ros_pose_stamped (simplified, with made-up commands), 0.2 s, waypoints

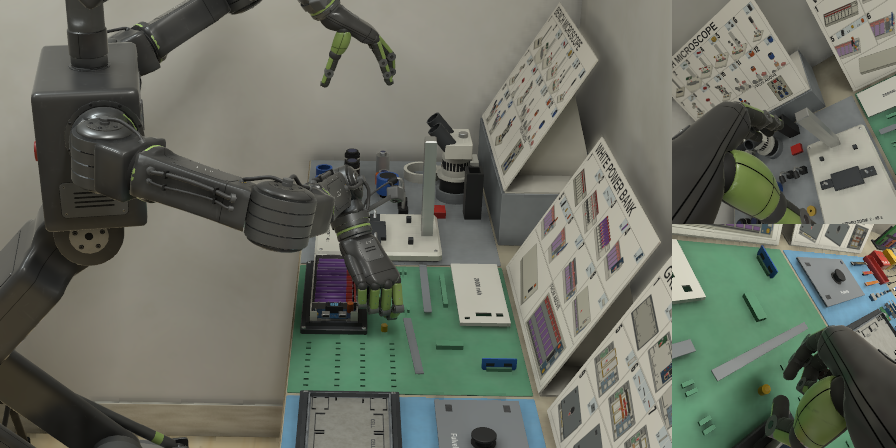R 469 -260 813, 0 0 -100, 38 -93 0, 8, tips 18 30 106, 18 64 107, 7 43 74, -10 40 66, -21 39 59. L 490 68 1117, 0 0 -100, -100 0 0, 96, tips 15 12 123, 21 -106 124, 4 -106 125, -13 -107 122, -28 -104 102. Base. Camera 112 -1842 1743, 16 89 -43, 98 -17 1
right_pose: {position: {x: 0.4690, y: -0.2598, z: 0.8129}, orientation: {x: -0.982, y: -0.191, z: 0.000, w: 0.002}}
right_gripper: {position: 0.0082}
right_thumb: {thumb_x: 0.0176, thumb_y: 0.0304, thumb_z: 0.1062}
right_index: {index_x: 0.0178, index_y: 0.0639, index_z: 0.1074}
right_middle: {middle_x: 0.0066, middle_y: 0.0433, middle_z: 0.0737}
right_ring: {ring_x: -0.0096, ring_y: 0.0399, ring_z: 0.0662}
right_little: {little_x: -0.0210, little_y: 0.0391, little_z: 0.0593}
left_pose: {position: {x: 0.4903, y: 0.0680, z: 1.1166}, orientation: {x: 0.708, y: -0.707, z: -0.001, w: 0.000}}
left_gripper: {position: 0.0960}
left_thumb: {thumb_x: 0.0151, thumb_y: 0.0120, thumb_z: 0.1231}
left_index: {index_x: 0.0211, index_y: -0.1057, index_z: 0.1242}
left_middle: {middle_x: 0.0040, middle_y: -0.1062, middle_z: 0.1253}
left_ring: {ring_x: -0.0125, ring_y: -0.1069, ring_z: 0.1215}
left_little: {little_x: -0.0281, little_y: -0.1044, little_z: 0.1022}
base: {forward: 0.0000, left: 0.0000, turn_left: 0.000}

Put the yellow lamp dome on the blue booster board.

right_pose: {position: {x: 0.4685, y: -0.2601, z: 0.8037}, orientation: {x: -0.986, y: -0.167, z: 0.003, w: 0.001}}
right_gripper: {position: 0.0090}
right_thumb: {thumb_x: 0.0176, thumb_y: 0.0303, thumb_z: 0.1062}
right_index: {index_x: 0.0178, index_y: 0.0638, index_z: 0.1075}
right_middle: {middle_x: 0.0065, middle_y: 0.0433, middle_z: 0.0739}
right_ring: {ring_x: -0.0097, ring_y: 0.0402, ring_z: 0.0654}
right_little: {little_x: -0.0207, little_y: 0.0391, little_z: 0.0593}
left_pose: {position: {x: 0.4901, y: 0.0673, z: 1.1166}, orientation: {x: 0.708, y: -0.707, z: -0.001, w: 0.000}}
base: {forward: 0.0000, left: -0.0002, turn_left: 0.000}
